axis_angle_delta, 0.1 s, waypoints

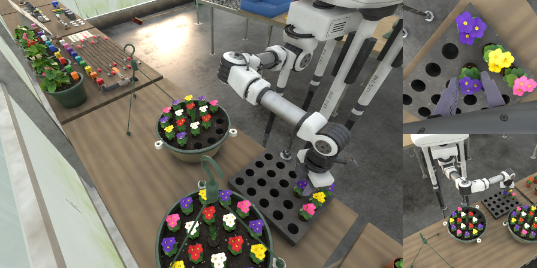R 511 436 939, -1 -1 -100, 26 97 -1, 36. Base. Camera 910 635 1557, -23 -64 -73, -92 39 -5

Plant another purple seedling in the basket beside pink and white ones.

position: 0.0 0.0 -1.1; rotation: 0.32 0.47 0.82 0.2; gripper: 3.5
base: -0.1 0.0 0.0
